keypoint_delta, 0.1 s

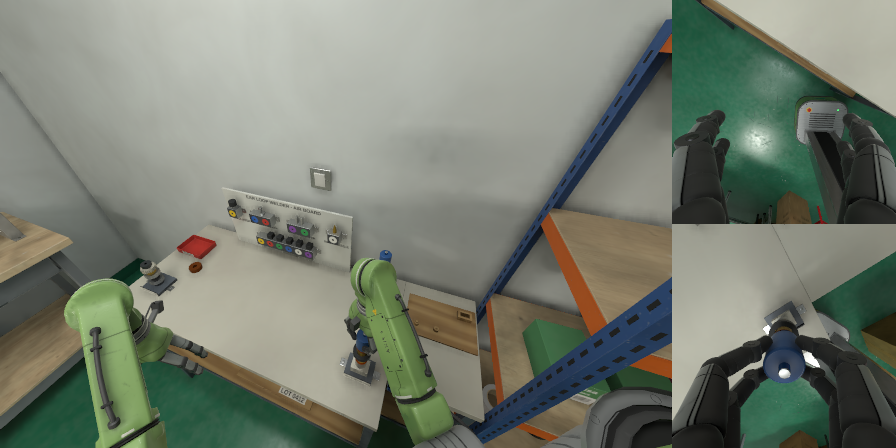R 78 648 316, 0 100 0, 63 0 -78, 24, tips 19 -20 147, 18 20 146, -18 20 147, -18 -20 146. L -394 609 230, 0 100 0, 99 0 12, 126, tips 18 74 147, 18 -74 147, -18 -74 147, -18 74 147. Base. Camera 860, 0 62 78, 100 0 0

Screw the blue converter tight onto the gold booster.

R501499500521501494477501506t500515494i500480492m500479491r500518493 L500500499500500501500500501 B500500500
